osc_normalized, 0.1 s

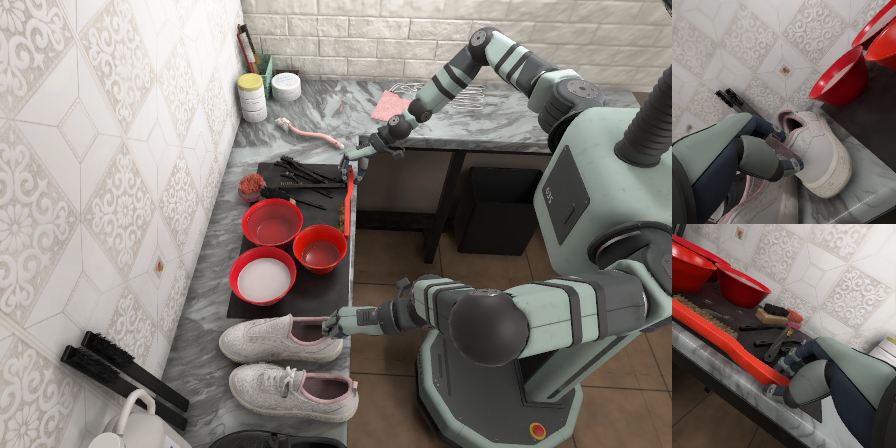R 525 -332 768, 22 40 -89, 97 3 26, 16, tips 13 21 105, 18 50 106, 3 49 106, -10 51 103. L 536 171 835, 48 3 -88, -87 -8 -48, 14, tips 12 -24 105, 20 -49 106, 5 -53 106, -8 -34 55. Camera 513 568 1684, 4 -62 -78, -100 -6 0

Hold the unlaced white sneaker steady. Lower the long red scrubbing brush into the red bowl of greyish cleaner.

[0.000, 0.000, 0.003, 0.000, 0.000, 0.000, 0.99, 0.002, 0.045, -0.009, 0.000, -0.029, -0.007, 0.000, 0.000, 0.000, 0.000, -0.009, -0.002, 0.000, 0.000, 0.000, 0.000, 0.000, 0.000, 0.69, 0.000, 0.000, 0.000, 0.000, 0.000, 0.000, 0.000, 0.010, 0.001, 0.000, 0.000, 0.000]
